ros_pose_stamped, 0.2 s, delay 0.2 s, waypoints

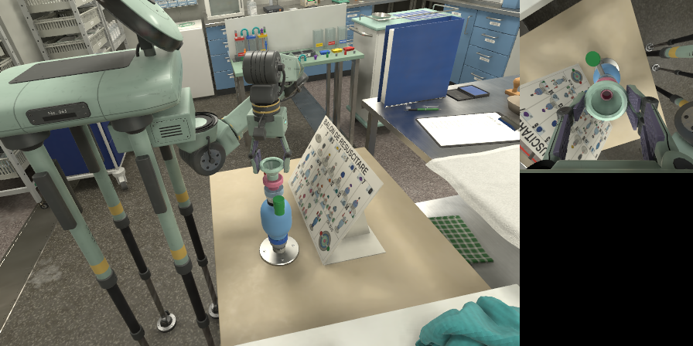R 406 -187 318, 0 -1 -100, -91 42 -1, 63. Base. Camera 302 -865 767, 9 82 -57, 98 -17 -10
pose: {position: {x: 0.4062, y: -0.1869, z: 0.3180}, orientation: {x: -0.539, y: 0.842, z: -0.003, w: 0.000}}
gripper: {position: 0.0630}
base: {forward: 0.0000, left: 0.0000, turn_left: 0.000}

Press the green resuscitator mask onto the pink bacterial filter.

pose: {position: {x: 0.4058, y: -0.1866, z: 0.3219}, orientation: {x: -0.538, y: 0.843, z: -0.001, w: 0.000}}
gripper: {position: 0.0802}
base: {forward: -0.0006, left: 0.0000, turn_left: 0.000}
